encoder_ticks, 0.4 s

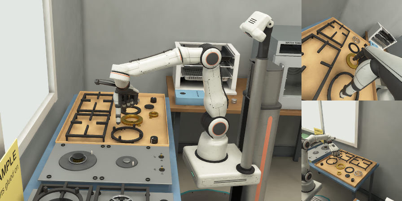R joints -3 5 100 -68 109 80, 516 -105 897, 1 1 -100, -30 -95 -1, 92, tips 21 -12 176, 21 142 178, 9 62 105, -14 58 93, -30 55 84. Torso joints 289. Base. Camera 693 1607 1676, -17 -91 -38, -98 17 3
2014,2101,3189,1269,3286,2963,92,21,-12,176,21,142,178,9,62,105,-14,58,93,-30,55,84,289,0,0,2048

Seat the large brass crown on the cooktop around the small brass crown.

2141,2092,3229,1275,3301,3018,92,21,-12,177,21,143,178,9,62,105,-14,57,93,-30,55,84,289,0,0,2048
